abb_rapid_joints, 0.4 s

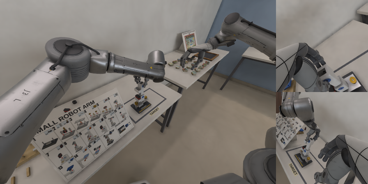R joints 67 84 -49 80 136 -78 -43, 621 -433 351, -10 26 -96, 50 85 18, 38, tips 14 23 134, 25 78 135, 7 77 136, -11 43 72. L joints 105 9 -94 79 74 -89 124, 671 -154 231, 2 1 -100, -86 -52 -2, 44, tips 14 -20 134, 26 -80 136, 7 -81 136, -12 -46 61. Torso joints 668. Base. Camera 139 -21 634, 74 -15 -66, -20 -98 0
T_ROB_R: MoveAbsJ [67.4,84.2,-49.2,80.3,136.3,-78.3,-42.6], vmax, fine, tool0;
T_ROB_R: g_MoveTo 37.9;
T_ROB_R: Set_thumb [14.1,23.4,133.8];
T_ROB_R: Set_index [25.5,77.7,135.3];
T_ROB_R: Set_middle [7.0,77.4,135.5];
T_ROB_R: Set_ring [-10.6,43.0,71.6];
T_ROB_L: MoveAbsJ [105.1,9.3,-94.2,79.3,73.6,-89.3,123.6], vmax, fine, tool0;
T_ROB_L: g_MoveTo 43.8;
T_ROB_L: Set_thumb [13.6,-20.2,133.9];
T_ROB_L: Set_index [26.0,-79.7,135.5];
T_ROB_L: Set_middle [7.1,-80.6,135.7];
T_ROB_L: Set_ring [-11.6,-45.8,61.4];
Set_torso [667.7];
Set_base [0.0,0.0,0.0];

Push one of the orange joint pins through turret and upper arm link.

T_ROB_R: MoveAbsJ [67.4,84.3,-49.2,80.3,136.3,-78.3,-42.6], vmax, fine, tool0;
T_ROB_R: g_MoveTo 37.8;
T_ROB_R: Set_thumb [14.2,23.2,133.8];
T_ROB_R: Set_middle [7.0,78.2,135.5];
T_ROB_R: Set_ring [-10.6,43.0,70.8];
T_ROB_L: MoveAbsJ [106.3,10.2,-92.9,79.8,74.4,-90.2,122.3], vmax, fine, tool0;
T_ROB_L: g_MoveTo 46.7;
T_ROB_L: Set_thumb [13.0,-18.4,133.9];
T_ROB_L: Set_index [26.0,-81.9,135.7];
T_ROB_L: Set_middle [7.1,-82.7,135.9];
T_ROB_L: Set_ring [-10.3,-43.3,70.3];
